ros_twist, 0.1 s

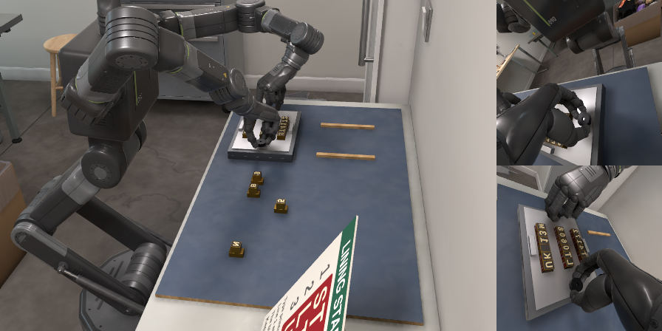R 426 -88 935, -1 1 -100, 68 73 0, 20, tips 14 28 124, 23 63 125, 5 63 125, -10 43 56, -22 42 51. L 429 96 936, 0 -2 -100, 85 53 -1, 19, tips 16 -27 124, 24 -64 125, 5 -59 124, -10 -43 56, -22 -42 51. Base. Camera 632 -1305 1670, -16 82 -55, 99 17 -5

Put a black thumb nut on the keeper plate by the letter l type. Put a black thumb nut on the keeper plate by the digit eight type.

right_twist: {linear: {x: 0.001, y: 0.004, z: 0.000}, angular: {x: 0.01, y: 0.00, z: -0.72}}
right_gripper: {position: 0.005}
right_thumb: {thumb_x: 0.000, thumb_y: 0.000, thumb_z: 0.000}
right_index: {index_x: 0.000, index_y: 0.000, index_z: 0.000}
right_middle: {middle_x: 0.000, middle_y: 0.000, middle_z: 0.000}
right_ring: {ring_x: 0.000, ring_y: 0.000, ring_z: 0.000}
right_little: {little_x: 0.000, little_y: 0.000, little_z: 0.000}
left_twist: {linear: {x: 0.000, y: 0.000, z: 0.000}, angular: {x: 0.00, y: 0.01, z: -0.70}}
left_gripper: {position: 0.004}
left_thumb: {thumb_x: 0.000, thumb_y: 0.000, thumb_z: 0.000}
left_index: {index_x: 0.000, index_y: 0.000, index_z: 0.000}
left_middle: {middle_x: 0.000, middle_y: 0.000, middle_z: 0.000}
left_ring: {ring_x: 0.000, ring_y: 0.000, ring_z: 0.000}
left_little: {little_x: 0.000, little_y: 0.000, little_z: 0.000}
cmd_vel: {linear: {x: 0.000, y: 0.000}, angular: {z: 0.00}}
